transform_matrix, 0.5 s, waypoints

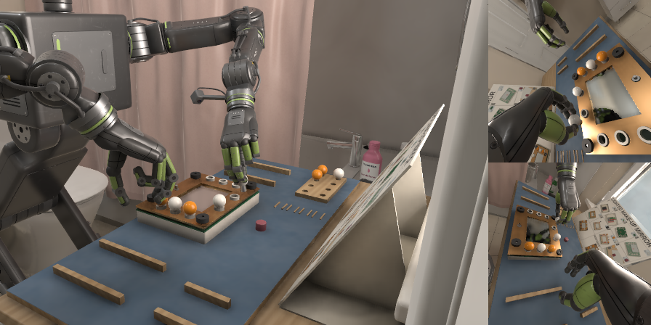R 452 -212 138, -1 0 -100, 58 82 -1, 37, tips 15 21 124, 24 73 125, 6 73 125, -10 40 66, -21 39 59. L 493 45 99, 23 8 -97, -30 95 0, 16, tips 15 -30 124, 24 -61 125, 7 -61 126, -10 -42 56, -22 -42 51. Base. Camera 894 -661 423, -46 82 -34, 87 50 3
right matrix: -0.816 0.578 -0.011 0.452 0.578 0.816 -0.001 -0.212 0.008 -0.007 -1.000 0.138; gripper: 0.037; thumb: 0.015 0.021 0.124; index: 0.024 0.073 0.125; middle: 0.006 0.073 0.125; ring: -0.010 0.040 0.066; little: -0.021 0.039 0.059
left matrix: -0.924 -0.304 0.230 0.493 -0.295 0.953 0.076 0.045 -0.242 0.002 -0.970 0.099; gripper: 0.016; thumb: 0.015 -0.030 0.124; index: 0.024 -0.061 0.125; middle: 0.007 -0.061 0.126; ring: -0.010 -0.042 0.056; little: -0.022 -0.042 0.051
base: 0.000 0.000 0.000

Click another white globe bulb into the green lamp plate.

right matrix: -0.816 0.578 -0.011 0.452 0.578 0.816 -0.002 -0.211 0.008 -0.008 -1.000 0.138; gripper: 0.038; ring: -0.010 0.040 0.065
left matrix: -0.928 -0.273 0.252 0.483 -0.264 0.962 0.071 0.025 -0.262 -0.001 -0.965 0.095; gripper: 0.001; thumb: 0.016 -0.045 0.120; index: 0.022 -0.054 0.123; middle: 0.006 -0.054 0.122
